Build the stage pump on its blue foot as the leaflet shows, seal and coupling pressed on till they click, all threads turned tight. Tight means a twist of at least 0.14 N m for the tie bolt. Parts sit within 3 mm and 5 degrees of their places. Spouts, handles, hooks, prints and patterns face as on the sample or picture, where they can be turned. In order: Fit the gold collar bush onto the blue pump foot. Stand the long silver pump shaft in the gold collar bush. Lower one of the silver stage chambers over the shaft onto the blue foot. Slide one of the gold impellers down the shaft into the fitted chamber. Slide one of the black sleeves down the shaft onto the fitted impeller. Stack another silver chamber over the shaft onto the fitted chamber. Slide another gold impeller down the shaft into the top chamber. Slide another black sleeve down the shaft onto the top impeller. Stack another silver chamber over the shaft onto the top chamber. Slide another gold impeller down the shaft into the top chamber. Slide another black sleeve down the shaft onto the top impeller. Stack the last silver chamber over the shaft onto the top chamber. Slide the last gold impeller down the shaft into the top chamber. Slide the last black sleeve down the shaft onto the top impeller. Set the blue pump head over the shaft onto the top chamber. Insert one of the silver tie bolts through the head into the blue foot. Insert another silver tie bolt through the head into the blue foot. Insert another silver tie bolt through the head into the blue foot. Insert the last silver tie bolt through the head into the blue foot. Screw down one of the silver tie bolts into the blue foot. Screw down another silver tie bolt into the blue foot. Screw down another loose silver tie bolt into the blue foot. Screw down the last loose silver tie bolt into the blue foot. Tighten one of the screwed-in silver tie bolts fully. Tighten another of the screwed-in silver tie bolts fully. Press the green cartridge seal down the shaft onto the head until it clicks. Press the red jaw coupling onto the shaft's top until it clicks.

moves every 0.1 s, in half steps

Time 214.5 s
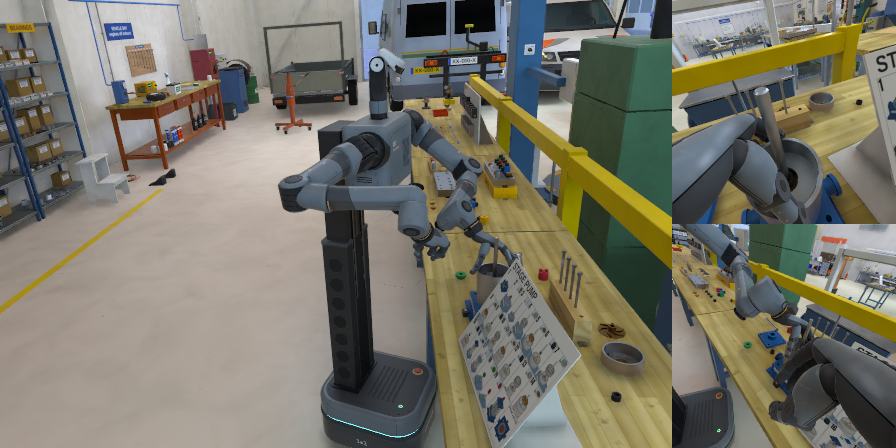C522 R554663575482590539591501542024t517526624i525567625m506567625r487540566e464612584 L613692598495590457400499509096t517523617i529394624m506392623r482391620e615643708

Lt499496502i500503500m500503500r500499499
Lt499499500i500503501m500504501r501509501
Li501490494m500492497r500496498
Lt500499500i501488493
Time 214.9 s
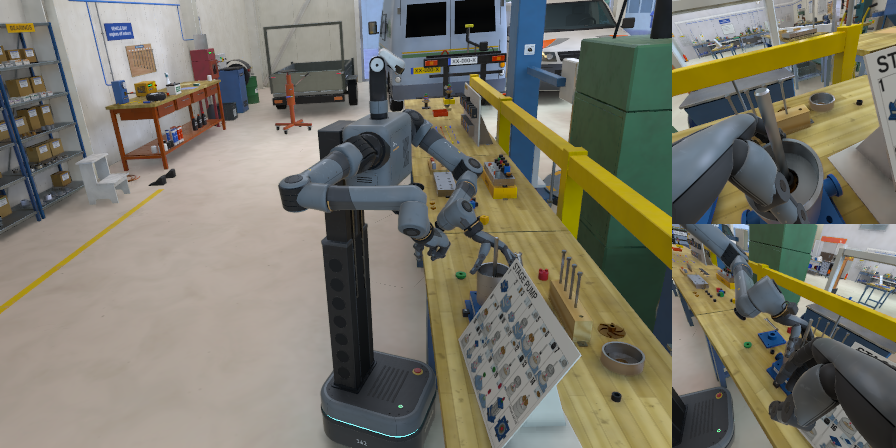C522 R554663575482590539591501542024t517526624i525567625m506567625r487540566e464612584 L613692598495590457400499509096t516522617i529393623m506391623r482392619e615643708

L498496500i501488493
L500488504i500496498
L503474510i500501501
L504462526
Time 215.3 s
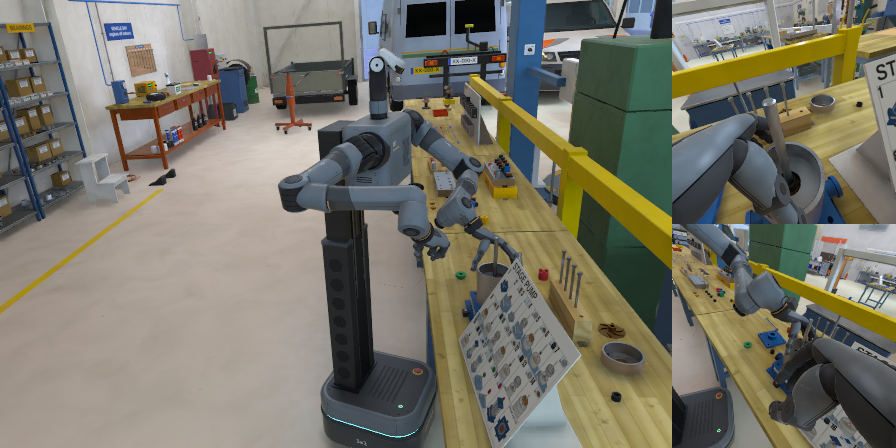C522 R554663574482590539591500542024t517526624i525567625m506567625r487540566e464612584 L613689599495590457400499509096t517519619i530386619m506386621r481387618e616643709

L504454552t500500499e527490544
L507452574e533490564
L510454585e531490574
L508462582e525490572
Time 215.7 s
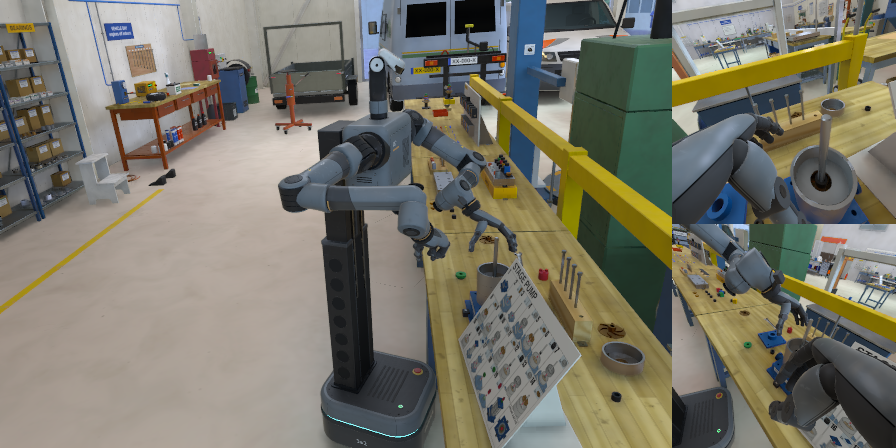C522 R554663575482590539591500542024t517526624i525567625m506567625r487540566e464612584 L615679615495590456400499509096t517519618i530387619m506386621r481387618e622641721

L506472560
L505484536
L501494514
hold
